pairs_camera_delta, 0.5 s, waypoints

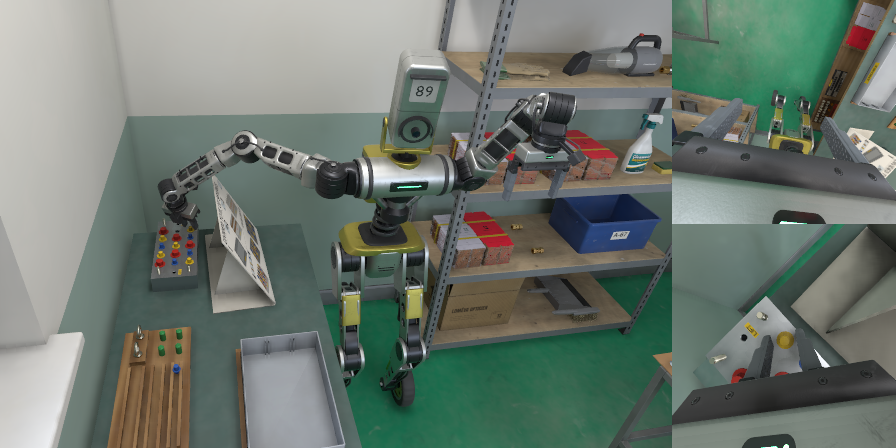R -516 2 1784, 7 52 85, 95 23 -22, 32. L 452 -71 1177, -7 83 56, -97 6 -21, 110. Base. Camera 1109, 7 -83 -56

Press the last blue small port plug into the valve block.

R: position x=+14 y=+24 z=-80 rotation rx=-0.3 ry=-11.7 rz=-7.5 | L: position x=+0 y=+0 z=+0 | base forward=+0 left=+0 turn_left=+0.0
